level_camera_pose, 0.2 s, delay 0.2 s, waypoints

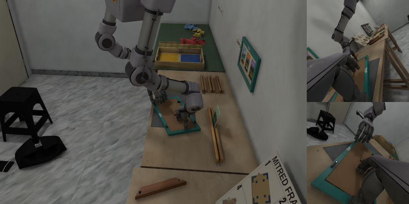R 157 820 1105, 1 100 0, -23 0 97, 69, tips 11 5 124, 24 89 125, 5 90 125, -15 90 122, -37 89 109. L 18 795 1282, 22 91 -37, -46 42 78, 71, tips 15 -4 125, 24 -89 125, 5 -89 125, -15 -89 122, -37 -89 109. Base. Camera 849, 0 53 85, 100 0 0
R539705526501600500477500597069t500500500i500500500m500500500r500500500l500500500 L504699571522591463454542578071t500500500i500500500m500500500r500500500l500500500 B500500500

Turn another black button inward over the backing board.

R539708526500600501477499597066t504503501i500500501m500502502r500501500l500501500 L507700572522591463454542578070t500500499
